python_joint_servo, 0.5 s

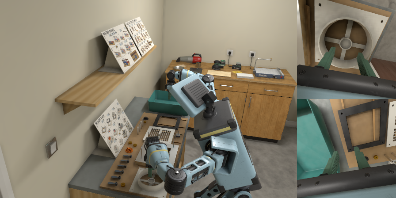R joints 26 114 -1 84 114 -90 -1, 400 -615 221, 2 1 -100, 9 100 1, 40. L joints 121 55 -89 122 94 -93 61, 429 239 102, 1 1 -100, 9 100 1, 58. Torso joints 406. Base. Camera 264 1439 1141, 14 -90 -42, -99 -16 2
right.servo_j([0.461, 1.983, -0.017, 1.466, 1.992, -1.576, -0.014])
right.gripper.move(0.040)
left.servo_j([2.115, 0.960, -1.557, 2.121, 1.642, -1.617, 1.069])
left.gripper.move(0.058)
torso.move(0.406)
base.move(0.000, 0.000, 0.000)

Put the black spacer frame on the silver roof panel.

right.servo_j([0.518, 1.966, -0.064, 1.473, 1.971, -1.583, 0.000])
left.servo_j([2.115, 0.959, -1.556, 2.121, 1.642, -1.617, 1.070])
